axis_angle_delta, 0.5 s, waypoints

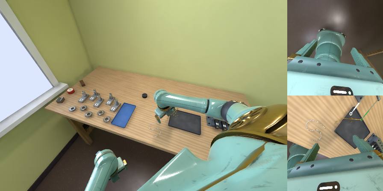R 358 -419 155, 1 -32 -95, -1 -95 32, 110. L 285 -10 45, 0 0 -100, 0 -100 0, 110. Head -36 43. Camera 90 -48 736, 59 -43 -68, -58 -81 0

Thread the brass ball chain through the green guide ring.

done
